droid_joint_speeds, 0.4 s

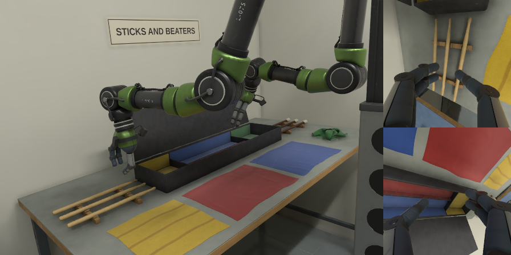R joints -3 -4 106 -11 -76 -110, 508 -160 997, 14 44 -88, -53 79 31, 70, tips 0 -44 145, 12 43 146, -12 43 146. L joints 17 16 77 -2 -105 -18, 581 359 952, 46 -3 -89, -89 -2 -46, 30, tips 0 24 146, 12 -23 146, -12 -23 146. Torso joints 816. Base. Camera -289 822 1295, 72 -65 -24, -68 -73 -8

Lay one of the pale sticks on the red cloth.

[-0.02, -0.24, 0.30, -0.06, 0.09, -0.59, 0.44, 0.000, 0.000, 0.000, 0.000, 0.000, 0.000, 0.000, 0.000, 0.000, 0.11, -0.12, 0.15, 0.00, 0.05, -0.12, 0.77, 0.000, 0.000, 0.000, 0.000, 0.000, 0.000, 0.000, 0.000, 0.000, 0.000, 0.000, 0.000, 0.000]
